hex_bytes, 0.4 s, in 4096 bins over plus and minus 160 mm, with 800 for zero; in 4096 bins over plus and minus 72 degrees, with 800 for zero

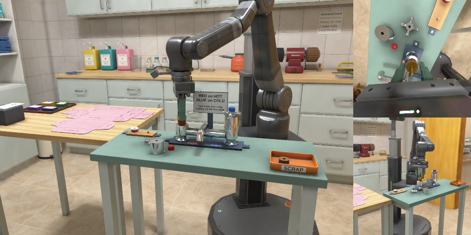R 11 256 939, 0 100 0, -10 0 100, 40. Camera 1175, -1 27 96, 100 3 0

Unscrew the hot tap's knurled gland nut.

7F78027FB7F87FCD7DA33
